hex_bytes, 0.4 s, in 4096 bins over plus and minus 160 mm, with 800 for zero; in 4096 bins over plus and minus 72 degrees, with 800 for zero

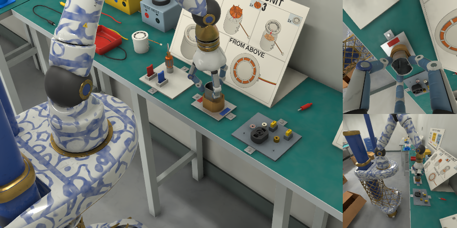R 50 957 1148, 4 100 0, 96 -4 -26, 39, tips 0 -27 146, 25 15 147, -23 14 146. Base. Camera 1031, -5 67 74, 100 7 0

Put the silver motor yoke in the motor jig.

800800800800800800AF68007AA81086F83F82079F829819800800800
